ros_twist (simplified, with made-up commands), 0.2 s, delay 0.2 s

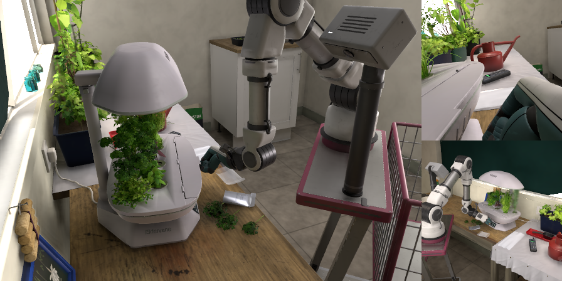R 685 174 66, 68 23 -69, 48 -86 19, 0, tips 21 45 80, 17 48 124, 6 43 74, -10 40 66. Camera 273 991 588, 37 -83 -42, -92 -40 -3

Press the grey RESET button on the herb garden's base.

twist: {linear: {x: 0.030, y: 0.022, z: -0.032}, angular: {x: 0.00, y: 0.00, z: 0.00}}
gripper: {position: 0.000}
thumb: {thumb_x: 0.000, thumb_y: 0.000, thumb_z: 0.000}
index: {index_x: 0.000, index_y: 0.000, index_z: 0.000}
middle: {middle_x: 0.000, middle_y: 0.000, middle_z: 0.000}
ring: {ring_x: 0.000, ring_y: 0.000, ring_z: 0.000}
